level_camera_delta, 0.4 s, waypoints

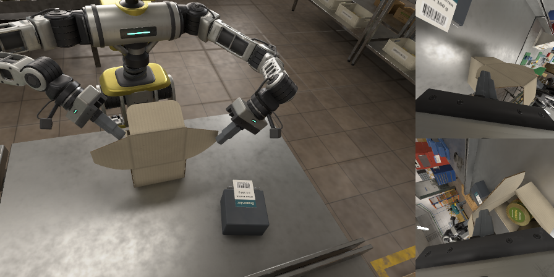R -163 505 441, 78 58 -25, -53 81 23, 0. L 101 543 483, -61 76 -20, -73 -65 -23, 0. Base. Camera 745, 9 75 66, 99 -12 0

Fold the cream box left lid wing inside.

R500500500 L500522502500500500500 B500500500
